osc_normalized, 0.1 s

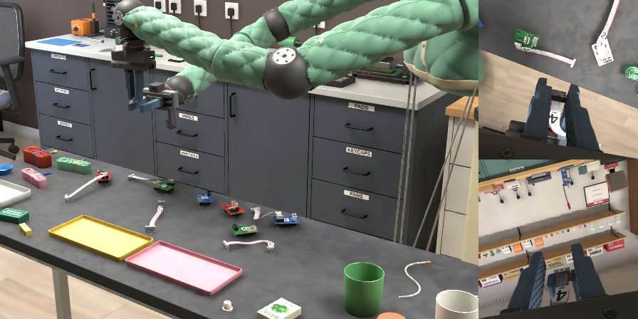R 917 -117 1022, 59 81 0, -81 59 0, 29. L 922 -110 1058, 0 1 -100, 81 -59 -1, 16. Camera 942 1724 1521, -15 -93 -34, -99 16 0

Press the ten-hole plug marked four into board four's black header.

[0.000, -0.002, 0.000, 0.000, 0.000, -0.001, 0.47, 0.000, -0.002, 0.000, 0.000, 0.000, -0.001, 1.00]
